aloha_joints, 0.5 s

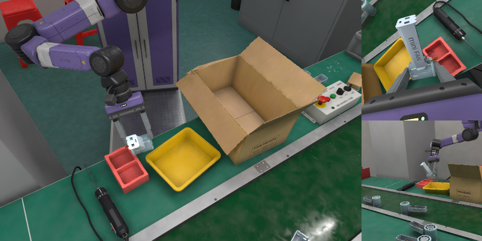R joints 72 76 -91 135 64 -75 59, 759 -5 128, 41 22 -88, 11 -97 -20, 67. Torso joints 337. Camera 1284 59 802, -65 9 -75, 13 99 0
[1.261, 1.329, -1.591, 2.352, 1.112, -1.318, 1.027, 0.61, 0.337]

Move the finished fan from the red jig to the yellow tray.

[0.988, 1.348, -1.508, 2.192, 1.313, -1.468, 1.387, 0.56, 0.335]
